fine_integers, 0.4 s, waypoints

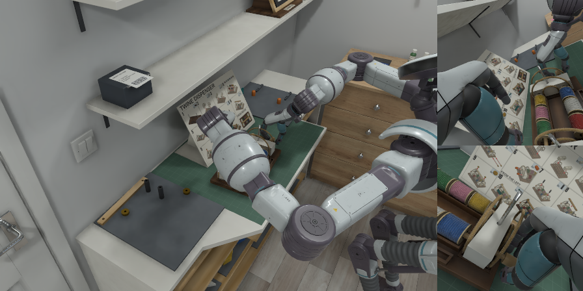R 653 194 57, -1 4 -100, 94 35 0, 28, tips 21 34 153, 30 82 155, 6 82 155. L 664 475 214, 15 -20 -97, -57 78 -25, 35, tips 21 -20 153, 21 -96 155, 9 -54 93. Base. Camera -92 1229 1034, 57 -53 -63, -69 -73 -1
65343,19356,5691,-17753,-25502,-437,2770,2136,3398,15334,2983,8182,15466,598,8235,15509,66389,47459,21353,-9454,28857,-3678,3482,2091,-1969,15322,2118,-9573,15476,866,-5410,9261,0,0,0

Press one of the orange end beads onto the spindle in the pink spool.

66353,14703,5627,-17757,-25499,-438,2763,2154,3387,15332,2980,8118,15464,598,8234,15409,66377,47431,21380,-9454,28857,-3677,3481,2094,-1964,15322,2119,-9604,15475,865,-5416,9279,-2,5,1
